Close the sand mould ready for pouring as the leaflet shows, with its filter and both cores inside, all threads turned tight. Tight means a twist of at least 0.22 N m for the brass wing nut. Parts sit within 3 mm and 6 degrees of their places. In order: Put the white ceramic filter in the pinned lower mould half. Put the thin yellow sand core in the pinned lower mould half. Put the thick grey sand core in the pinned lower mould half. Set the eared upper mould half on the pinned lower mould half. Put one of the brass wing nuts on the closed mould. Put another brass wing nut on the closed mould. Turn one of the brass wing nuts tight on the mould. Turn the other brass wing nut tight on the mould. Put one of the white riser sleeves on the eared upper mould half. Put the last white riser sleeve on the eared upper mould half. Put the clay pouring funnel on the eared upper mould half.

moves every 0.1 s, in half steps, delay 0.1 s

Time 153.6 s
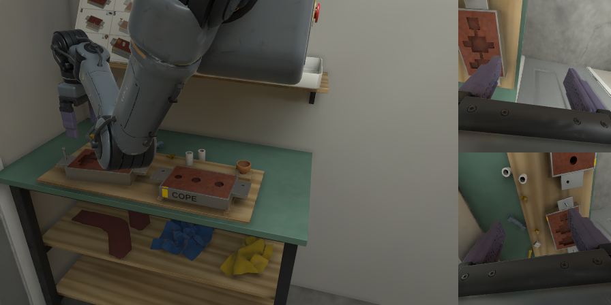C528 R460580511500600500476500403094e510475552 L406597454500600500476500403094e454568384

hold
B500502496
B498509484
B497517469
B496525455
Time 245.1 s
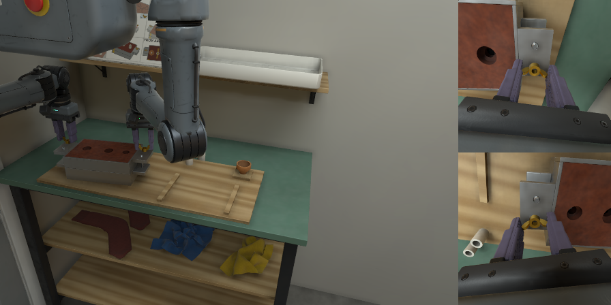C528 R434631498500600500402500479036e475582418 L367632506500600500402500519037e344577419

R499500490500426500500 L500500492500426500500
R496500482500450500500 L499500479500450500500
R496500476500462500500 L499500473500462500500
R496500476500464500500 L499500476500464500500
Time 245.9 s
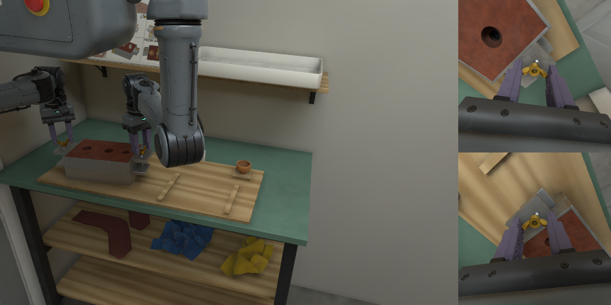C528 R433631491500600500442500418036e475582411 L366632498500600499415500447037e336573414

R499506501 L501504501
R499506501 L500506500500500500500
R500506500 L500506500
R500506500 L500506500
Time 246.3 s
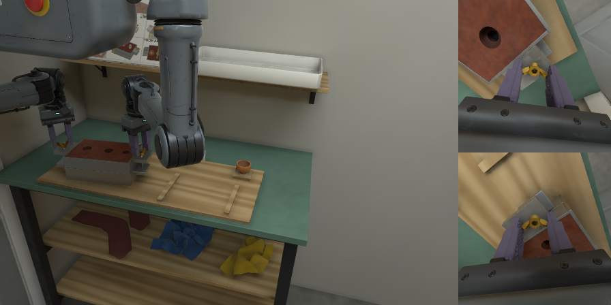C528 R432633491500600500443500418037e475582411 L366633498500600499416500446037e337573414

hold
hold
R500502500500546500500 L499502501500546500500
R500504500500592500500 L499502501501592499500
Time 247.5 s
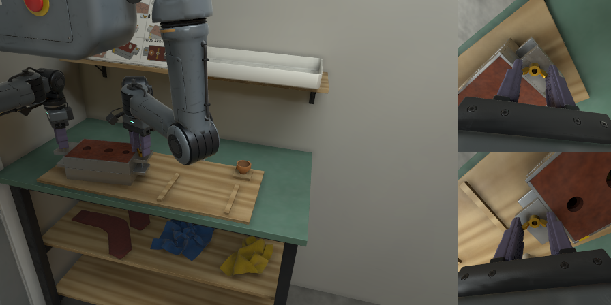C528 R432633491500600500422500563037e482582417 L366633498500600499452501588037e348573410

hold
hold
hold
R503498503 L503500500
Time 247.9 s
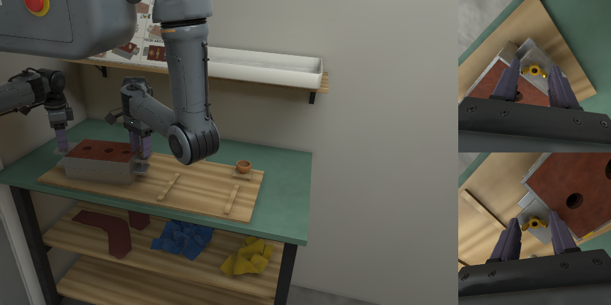C528 R432633491500600500423500564044e482582417 L366633498500600499454501589044e349573410

R514494517 L520496509
R526492527 L537494515
R537494517 L538494502
R540498495 L534498481
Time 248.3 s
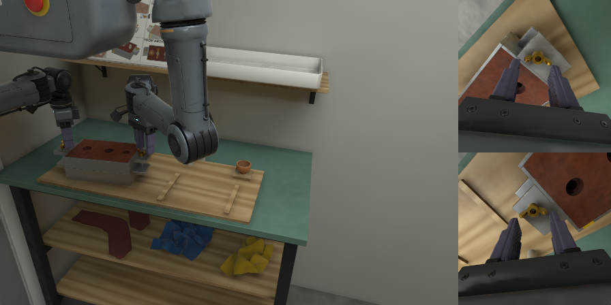C528 R438632495500600500423500564044e482582417 L372632500500600500454500589044e345574413

R540502478500498500500 L529500464499498499500
R536502474500496500500 L523500464499494499500
R522500473500494500500 L510500468500492500500
R506500475500494500500 L495500474500494500500
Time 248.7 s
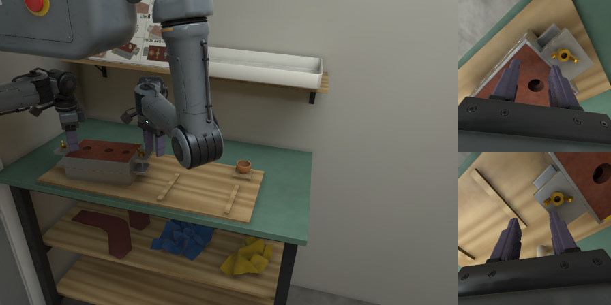C528 R445632489500600500421500561044e485581410 L377632491500600499450501587044e339572410

R486500469500494500500 L475500477500494500500
R475502463500494500500 L462502475500494500500
R469502460500492500500 L457502475500494500500
R468502461500492500500 L458500477500492500500
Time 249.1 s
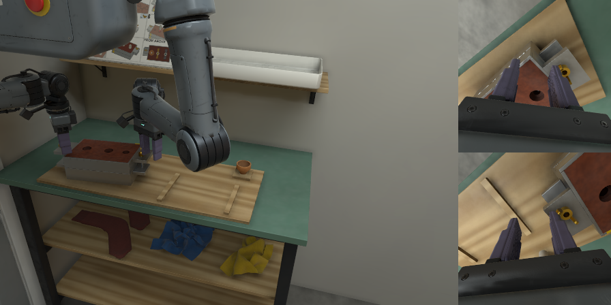C528 R440632482500600501418500558044e489580407 L370632487500600499447501585044e340568402

R476500481500494500500 L470500493500492500500
R479500501500494500500 L480500508500494500500
R470500515499492501500 L478500524500494500500
R464500524500494500500 L475500535501494501500
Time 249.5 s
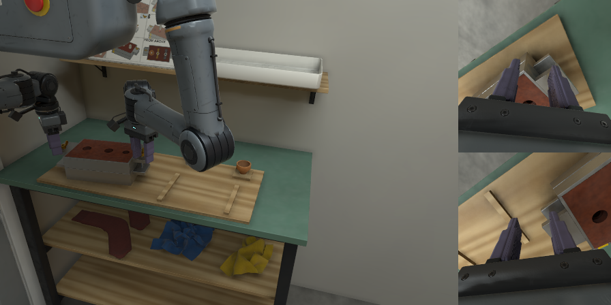C528 R435632480500600500415500553043e489581409 L365632487501600499443501582043e347567400

R473500529500494500500 L487500535501494501500
R487498530500492500500 L500500531499492501500
R508500537500494500500 L522500531500494500500
R523500547501494501500 L539500534501494501500
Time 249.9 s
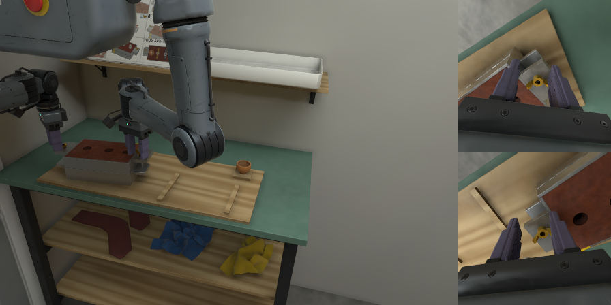C528 R432633487500600500413500549044e484582414 L365633494500600499439501579044e348571406

R529500547501494501500 L543500533500494500500
R529498541500494500500 L539500529501494499500
R525500523500494500500 L531500512500494500500
R523500506500494500500 L524500496500494500500
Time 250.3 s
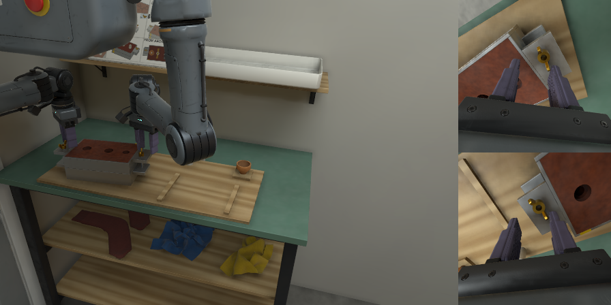C528 R438632495499600500410499544044e480582416 L373632500500600499435500576044e344575414

R531500492501494499500 L527500482500494500500
R540500484501494499500 L532500469499494499500
R530502479499494499500 L520502469499494499500
R514502475499494499500 L505502470500494500500
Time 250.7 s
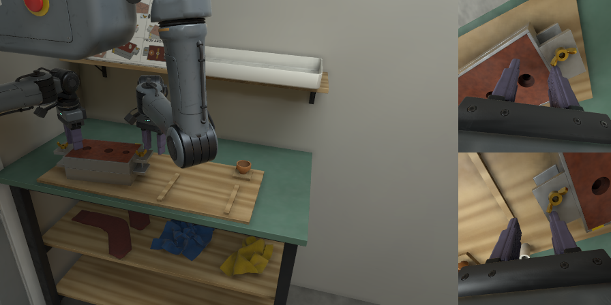C528 R445632492500600500409500541044e483582411 L378633495500600499431501573044e339574414

R495500466500494500500 L482500470500494500500
R484500455500492500500 L468500464500492500500
R477500453500492500500 L461500466500492500500
R478502457499494501500 L462500470500492500500
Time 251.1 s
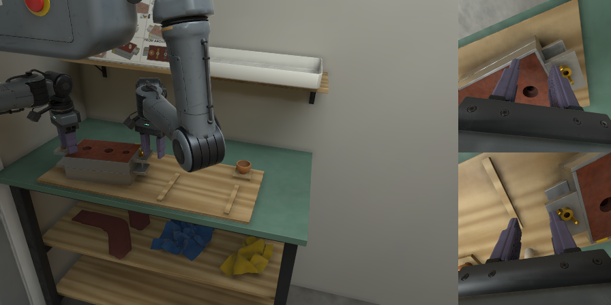C528 R442632484500600501407500536043e487581406 L373633488500600500428501569044e337569406

R481502474499494501500 L472500485500492500500
R479500493500492500500 L476500501500494500500
R470500507500492500500 L473500518500494500500
R462500515500494500500 L470500529501494501500
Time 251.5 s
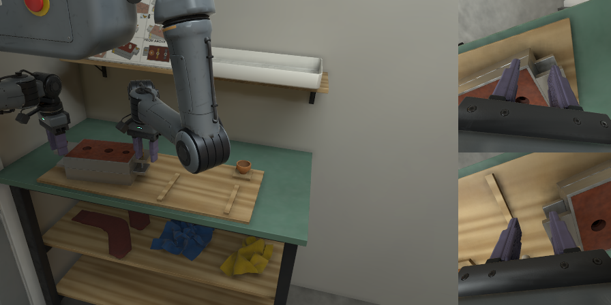C528 R438633481500600500405500531043e487581407 L367633487501600499425501566043e343567401

R467500521500494500500 L478500532501494501500
R480498522500494500500 L490500527499494501500
R491498514 L501500516
R497500508
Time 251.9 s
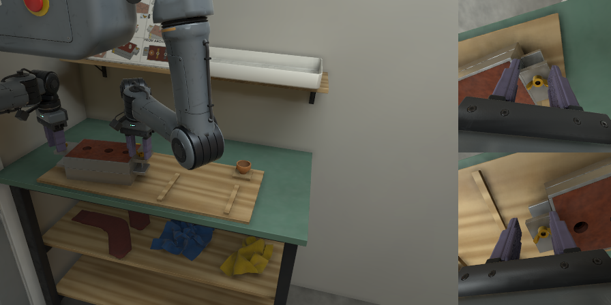C528 R433633485501600500404501528043e485582412 L365633493500600499422501563043e346570405

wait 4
R501500501
hold
hold
R508500526500496500500 L514500520500496500500
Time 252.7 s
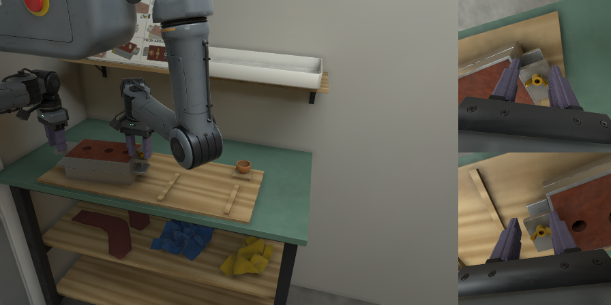C528 R433633485500600500404500528044e484582412 L365633493500600499422501563044e346570405

R515500547500494500500 L528500537500494500500
R519498557500494500500 L536500546503494500500
R518498547500494500500 L535500539501494499500
R515502527500494500500 L525500517500494500500
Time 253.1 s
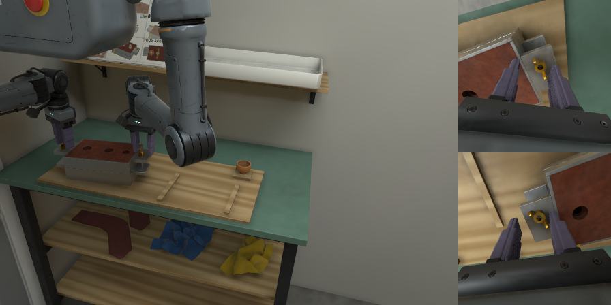C528 R436633494500600500403500523044e479582416 L371633500500600500420500559044e344575414

R521500513501494499500 L524500502500494500500
R533500502501494499500 L530502488500494500500
R541500494500494500500 L536502479499494499500
R534500486500494500500 L526500475499494499500
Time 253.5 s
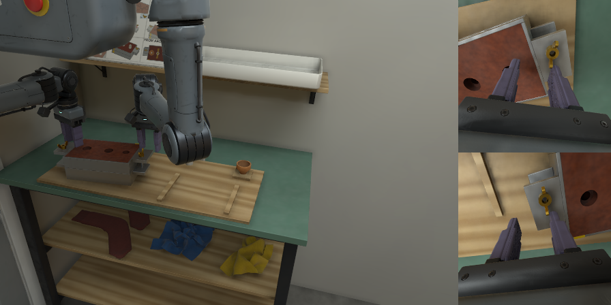C528 R441633497500600500402500519044e479582414 L376633500500600500417500556044e340575417

R522500479500494500500 L512500472500492500500
R503502466500494500500 L491500467500492500500
R495502452500492500500 L477500459500494500500
R488502447500492500500 L471500456500494500500
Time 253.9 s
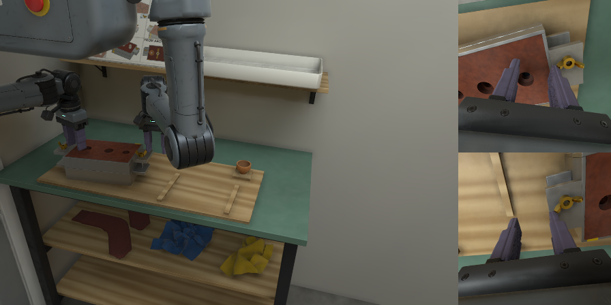C528 R445633491500600501401500515044e482581408 L378633494500600500414500551044e335572412

R487502452499492499500 L472500460500492500500
R488500470499494499500 L478500480500492500500
R482500487500494500500 L476500498500494500500
R467500498499492501500 L470500512499494501500
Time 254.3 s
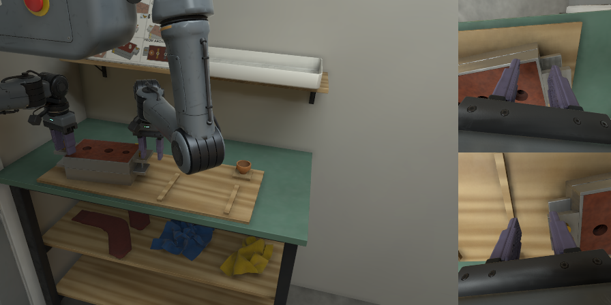C528 R442633483501600501400501509043e486580404 L372633487500600500412500547043e336568404

R457500505499492501500 L464500521499494501500
R463500514500494500500 L470500526500494500500
R477500519500494500500 L487502527500492500500
R491500537500494500500 L505502537501494501500
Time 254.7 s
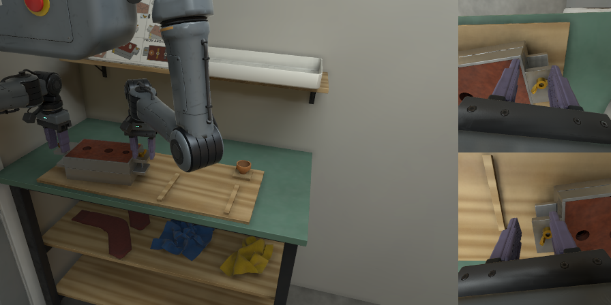C528 R435633485501600500400501504043e483581410 L366633492501600499409501542044e343570405

R498500552501494501500 L516500548501494501500
R502498557501494501500 L523498553500494500500
R505498551501494501500 L523498547501494499500
R509500533500494500500 L522500526500494500500
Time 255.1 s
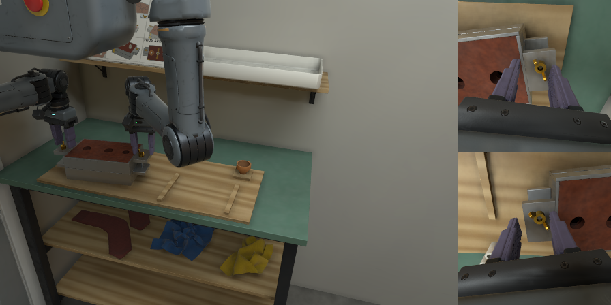C528 R435633496500600500400500499044e477582416 L370633502500600499407501537044e344575416

R518502516500494500500 L523502506500494500500
R532500510500494500500 L533502496500494500500
R542500503501494499500 L540500489500494500500
R537500495501494499500 L533500482501494499500
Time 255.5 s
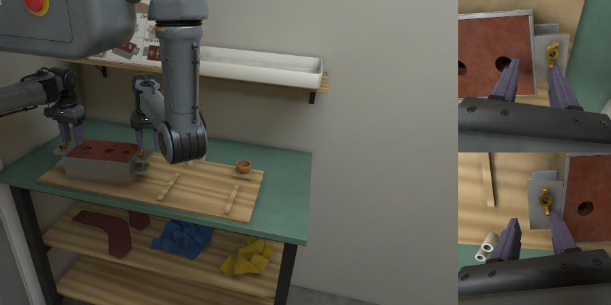C528 R441633499500600500400500494044e477582416 L376633502500600499406500533044e340576420

R524500485500494500500 L519500476501494499500
R510502468500492500500 L499500465500494500500
R506500452500492500500 L488500453499494499500
R502502445499494499500 L481500449497492500500
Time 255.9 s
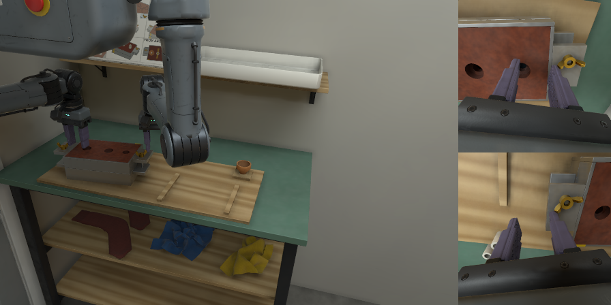C528 R444633493500600501401500489044e480582409 L378633495501600500404501529044e336573415

R499502450499494499500 L481502454499492501500
R493500470500494500500 L482500476500494500500
R483500483499494501500 L477500491500494500500
R470502490499492501500 L469500502500492500500
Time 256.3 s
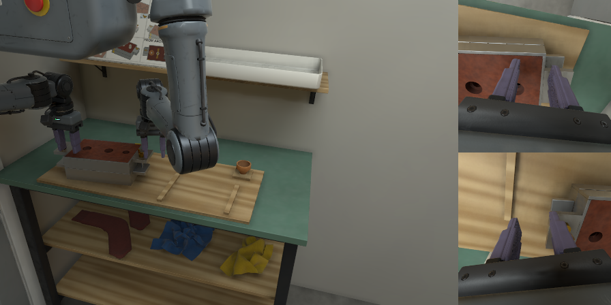C528 R444633486500600501401500485043e483581404 L374633489501600500403501524043e334570408

R460502494500492500500 L459500509
R465502504500494500500 L466500516500494500500
R473500515500494500500 L480500522500492503500
R480498534500492500500 L498500538500492503500
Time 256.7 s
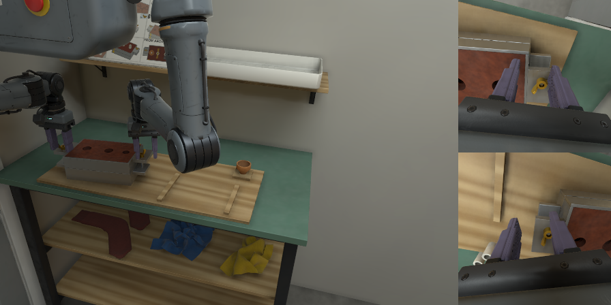C528 R437633485500600500402500480043e482581408 L368633491501600499402501519043e340570407

R485498551500492500500 L505500554501494501500
R488498556501494501500 L511500557501494499500
R491498545501496501500 L508500545501494499500
R493500501 L493500504
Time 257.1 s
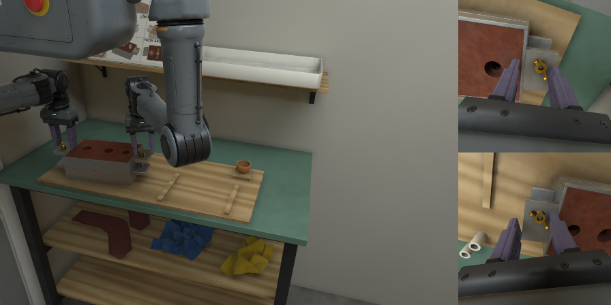C528 R434633495500600501403500475044e476582416 L369633502501600500401501514044e343575416

R493502462 L481500469
R496502462 L484500466
L495500489
R500498506500498500500
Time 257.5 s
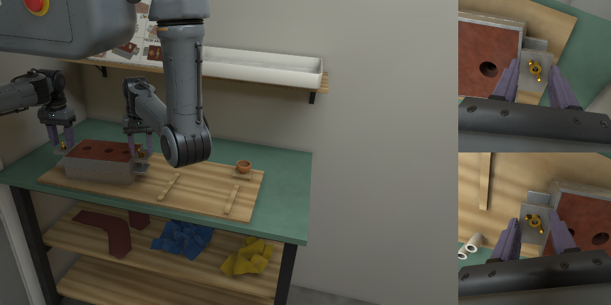C528 R433633490500600501403500474044e479582413 L366633498501600500401501513044e343573411

R500500500500498500460 L500500500499500501460
R500500497500500500460 L499500499499500501460
R500500500500500500460 L500500500500500500460
hold
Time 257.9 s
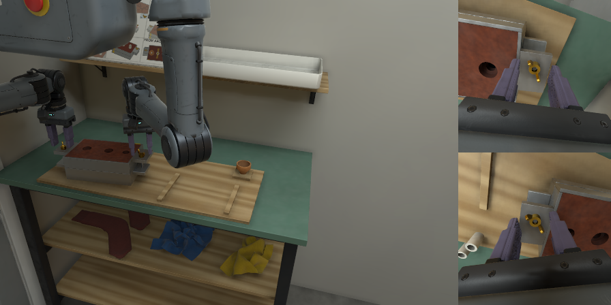C528 R433633491500600501404500474043e479582413 L366633498500600499401500513029e343573411

L500500500500500500471
R500500500500500500472
hold
hold
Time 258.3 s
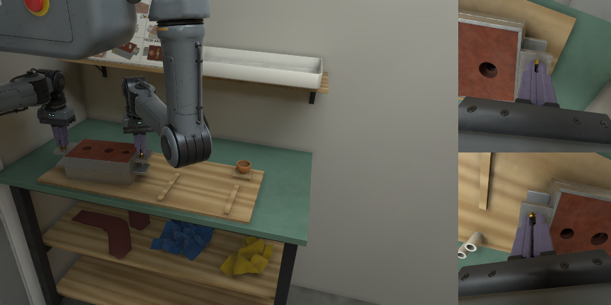C528 R432633491500600501404500473003e479582413 L366633498500600499401500513003e343573411

hold
hold
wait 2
R501500501500546500500 L501500501500546500500
R501500501500592500500 L501500501500592500500
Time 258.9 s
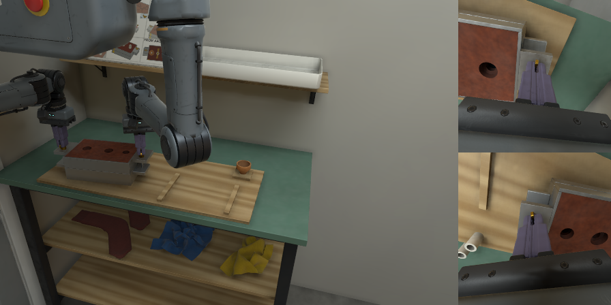C528 R433633491500600501400500497003e479582413 L366633498500600499407500536003e343573411

R501500501500608500500 L501500501501608499500
R501500501500608500500 L501500501501608499500
R500500500500602500500 L501500501501602499500
R500500500500594500500 L501500501501594499500e520500497
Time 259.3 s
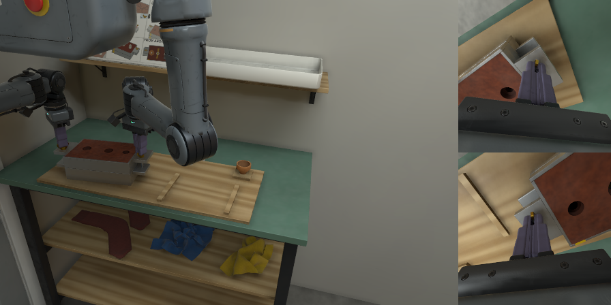C528 R433633491500600500422500562003e482582417 L366633498500600499452500588003e349573410

R500500500499582501500 L501500501501582499500
R500500500499568501500 L501500501501566499500
R500500500500540500500 L501500501500540497500
R501500501500516500500
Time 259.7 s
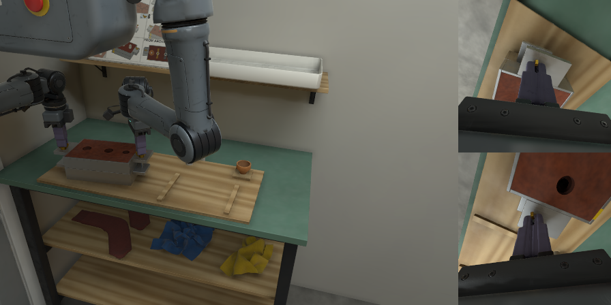C528 R433633491500600500459500591003e483582419 L366633498500600499497501600003e351573410

hold
hold
R500500500500504500519 L501500501501504499519
hold
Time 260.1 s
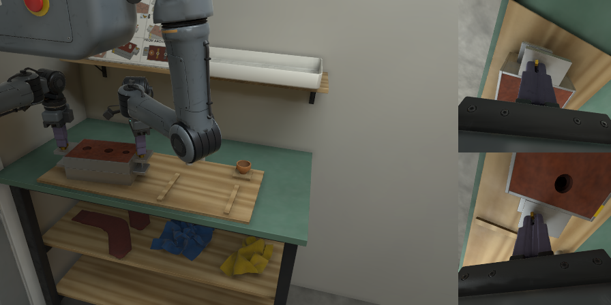C528 R433633491500600500459500591003e483582419 L366633498500600500498500600004e351573410

hold
hold
hold
hold
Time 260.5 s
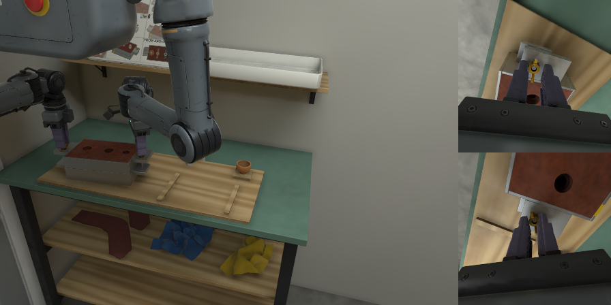C528 R433633491500600500460500592022e483582419 L366633498501600500499500600022e352573409

hold
hold
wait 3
R500482500 L499482499
R504466504500498500500 L499464501500498500500
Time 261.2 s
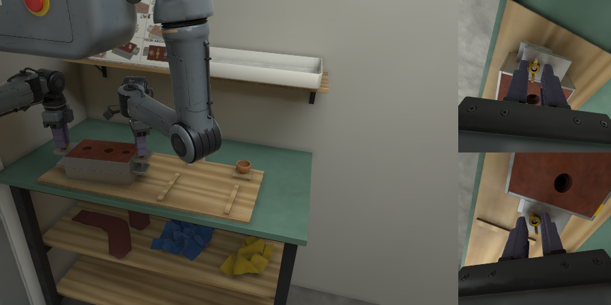C528 R433632491500600500461500592022e484582420 L366632498501600500499500600022e353573409

R522478517504490499500 L496472510503486500500
R541502530509482494528 L487488518504472501500
R553514540510476490500 L484496521506464500500
R560516548511472489500 L486496522507464499500
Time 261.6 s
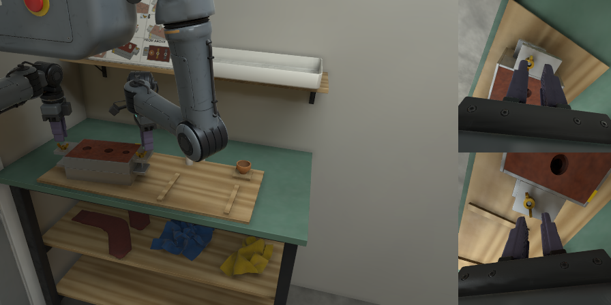C528 R440631496504600505450497586022e488581421 L364628501500600503481497598022e353573410

R563516548511472489500 L487496521507464499500
R563518545510472487500 L487496521506464500500
R564518546510472487500 L486496522507464499500
R563516548510472487500 L486496522507464499500
